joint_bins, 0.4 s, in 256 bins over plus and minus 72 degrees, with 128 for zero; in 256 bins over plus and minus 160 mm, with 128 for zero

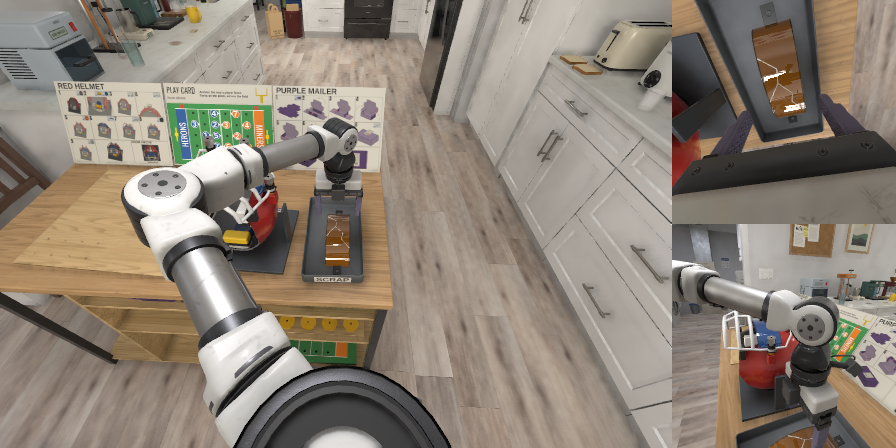R joints -48 97 99 91 83 80 -44, 793 26 145, 0 0 -100, 2 -100 0, 92. Torso joints 684. Base. Head 3 48. Camera 249 4 694, 67 4 -74, 5 -100 0

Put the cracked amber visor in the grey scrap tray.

119 139 115 142 117 137 122 255 130 128 128 128 128 128
